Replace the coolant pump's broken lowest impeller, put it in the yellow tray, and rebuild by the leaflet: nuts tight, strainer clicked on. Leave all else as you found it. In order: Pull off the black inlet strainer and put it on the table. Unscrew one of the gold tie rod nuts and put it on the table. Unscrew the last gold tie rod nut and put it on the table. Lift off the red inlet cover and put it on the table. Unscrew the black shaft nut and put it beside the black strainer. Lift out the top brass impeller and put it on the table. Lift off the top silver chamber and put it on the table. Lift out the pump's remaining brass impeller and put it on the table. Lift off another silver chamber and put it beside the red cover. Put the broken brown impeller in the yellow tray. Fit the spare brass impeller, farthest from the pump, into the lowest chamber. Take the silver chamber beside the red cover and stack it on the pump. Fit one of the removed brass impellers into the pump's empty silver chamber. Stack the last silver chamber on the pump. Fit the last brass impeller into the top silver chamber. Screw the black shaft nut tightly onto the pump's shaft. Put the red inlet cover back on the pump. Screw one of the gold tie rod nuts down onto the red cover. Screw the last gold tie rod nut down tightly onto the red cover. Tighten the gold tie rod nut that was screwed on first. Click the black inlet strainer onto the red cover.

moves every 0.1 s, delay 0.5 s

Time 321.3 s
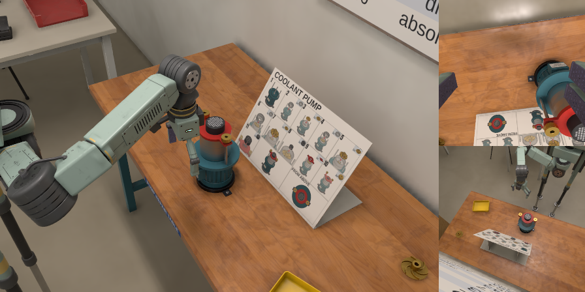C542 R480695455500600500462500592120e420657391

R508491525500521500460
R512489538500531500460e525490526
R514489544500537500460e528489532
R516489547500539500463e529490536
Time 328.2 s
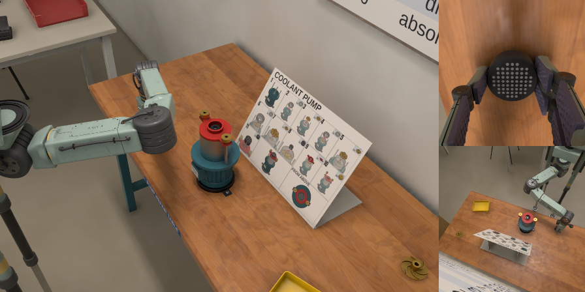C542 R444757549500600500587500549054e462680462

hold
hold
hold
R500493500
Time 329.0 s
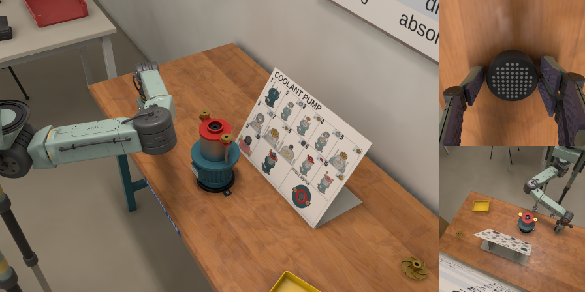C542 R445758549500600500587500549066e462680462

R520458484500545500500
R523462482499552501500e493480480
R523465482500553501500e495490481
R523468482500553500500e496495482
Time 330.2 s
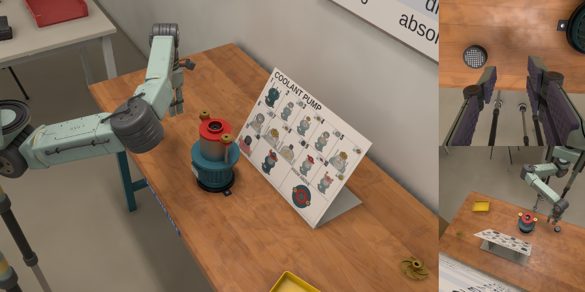C542 R465715533500600500546500411037e456661444

R522481482499552500500e496495495
R522483482500551500500e495492495
R521486483500547500500e492486496
R518492486500541500500e493488497
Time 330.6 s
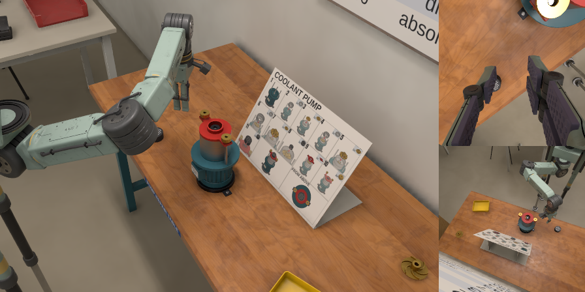C542 R475704525500600501468501405037e453658439

R514500490499532500500
R508510494499520500500
R503520497
R501524499500501499500
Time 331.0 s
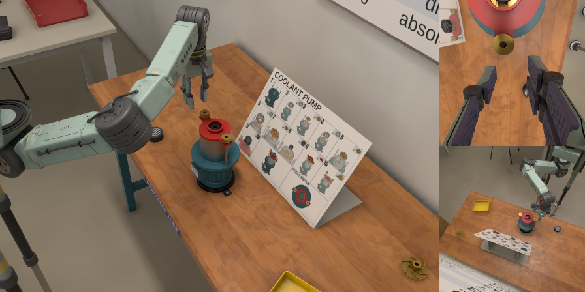C542 R485696517500600500411500455037e451654436

R500521500
R500513500500500500480
hold
R500501500
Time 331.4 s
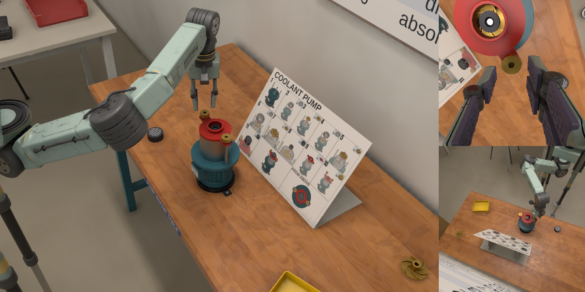C542 R490698514500600500400500495037e449651435

hold
hold
hold
hold
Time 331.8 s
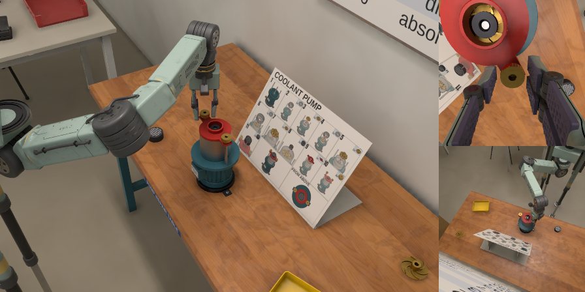C542 R490705513500600500400500496035e450654433

hold
hold
hold
R500500501500476500500
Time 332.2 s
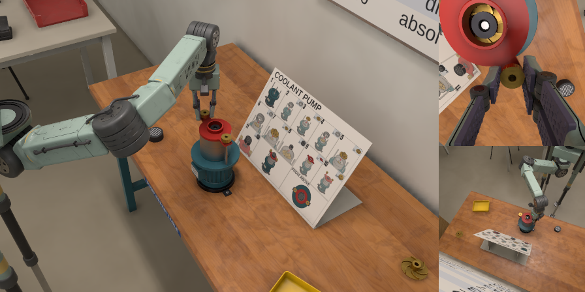C542 R490705513500600500400500496026e450654433

R500500501500452500500
R500500500501445500500
R500500500501443500500
R500500500500444500500
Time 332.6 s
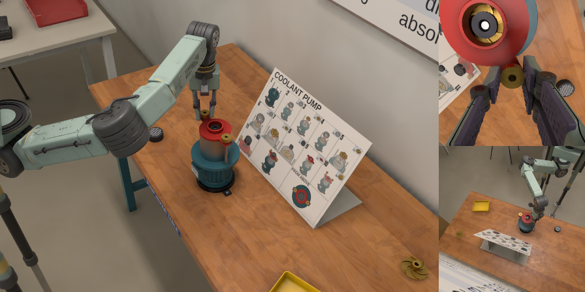C542 R490705513500600500400500495026e450654433

R499500500500443500500e507517501
R499500500500444500500
R499500500500445500500
R499500499500444500500e502506500
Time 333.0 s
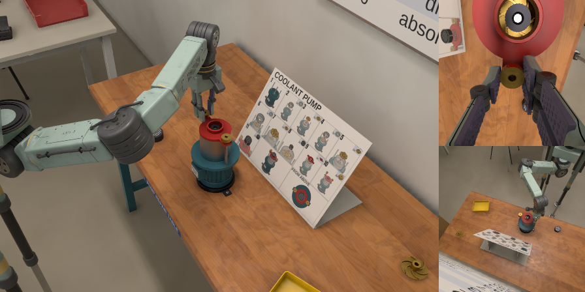C542 R490705513500600500425500434026e452658433

R500500499500443500500e499499499
R500500499500443500500
R500500499500444500500e501504499
R500500499500444500500e499497499
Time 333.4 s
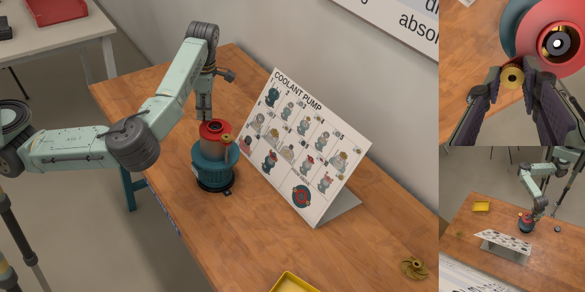C542 R490705514500600500501500400026e454665433

R500500499500444500500
R500500499500444500500e500500500
R501500499500444500500e498495499
R501500499500444500500
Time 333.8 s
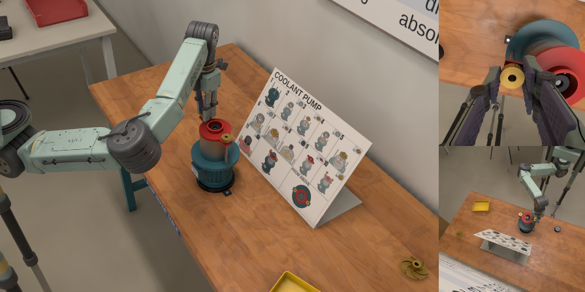C542 R490705514500600500578500437026e455667433

R501500499500443500500e500499500
R501500499500443500500e499496500
R501500499500443500500
R502500499500444500500e501502501
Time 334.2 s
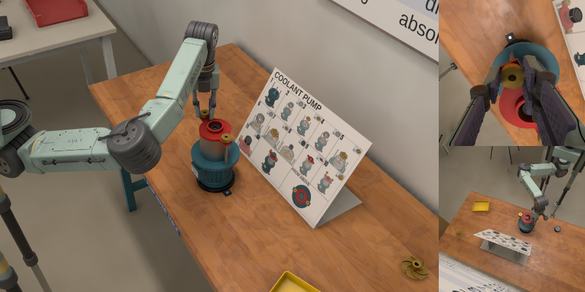C542 R490705514500600500598500517026e455667433

R502500500500444500500e498495500
R502500500500443499500
R501500500500444499500
R501500500500444499500e499498499
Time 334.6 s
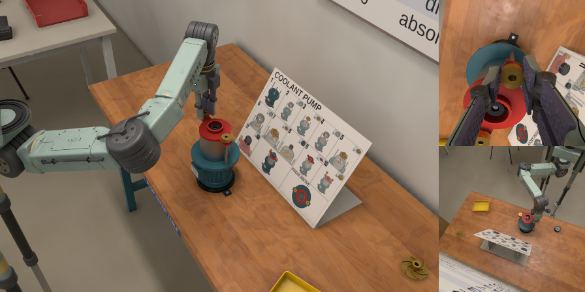C542 R490705514500600500550500586026e455666433

R501500500500447500500
R501500500500467500500
R501500501500488500500
hold
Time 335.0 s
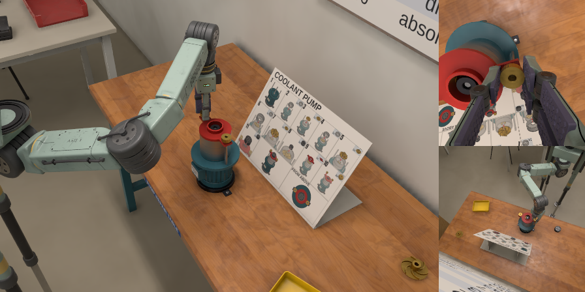C542 R490705513500600500467500595026e455667433

hold
R501500500500502499510
R501500500500506499507
R500500500500526500500e497491499
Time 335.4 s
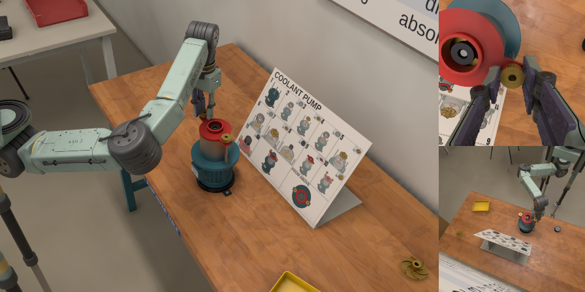C542 R490705513500600500419500559026e455668433

R500500501501547500500
R500500500500557500500
R500500500500558500500
R500500500500557500500
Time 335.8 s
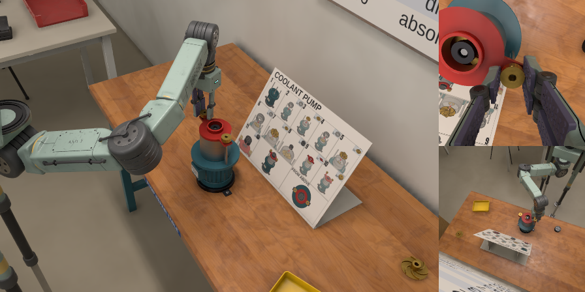C542 R490705513500600500419500559029e455668433

R500499500500557500500
R500499499500559500500
R500500500501558500500e497495499
R500500500501557500500
